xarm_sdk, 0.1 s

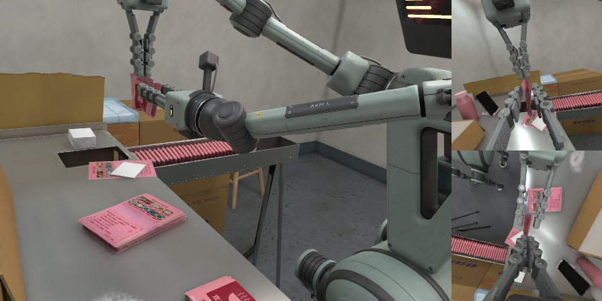R 613 -371 1019, 0 0 -100, 100 3 0, 2. L 608 -325 983, 7 -100 2, -100 -7 0, 23. Camera 891 308 1121, -56 -76 -34, -82 56 9
right.set_servo_cartesian([613.4, -370.5, 1018.9, -179.9, -0.2, 91.8])
right.set_gripper_position(11)
left.set_servo_cartesian([608.3, -325.1, 982.9, 14.9, -89.1, 79.3])
left.set_gripper_position(170)

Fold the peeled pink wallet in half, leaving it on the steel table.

right.set_servo_cartesian([613.5, -370.2, 1018.9, -179.9, -0.2, 91.8])
right.set_gripper_position(3)
left.set_servo_cartesian([608.3, -324.9, 982.8, 15.0, -89.1, 79.2])
left.set_gripper_position(224)
